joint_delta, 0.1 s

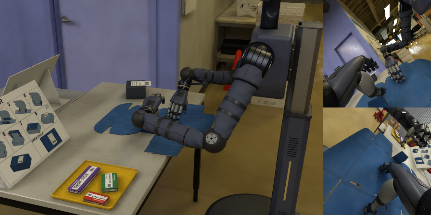R joints 26 28 -43 105 62 -74 -43, 431 -53 771, 6 0 -100, 4 100 1, 96, tips 17 -18 119, 21 111 120, 5 114 120, -13 115 117, -28 112 97. L joints 18 32 -13 86 120 -80 -82, 472 144 883, 2 -76 -64, -1 64 -76, 61, tips 15 -8 124, 21 -84 125, 4 -85 125, -13 -85 122, -27 -88 109. Torso joints 666. Base. Camera -48 1661 1572, 29 -87 -39, -95 -32 1

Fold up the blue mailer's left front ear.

R495499497486499508489500t498506502i500501500m499498502r500500500l500500500 L409533545556525490478499t500500500i500500500m500500500r500499500l500500500 B500500500
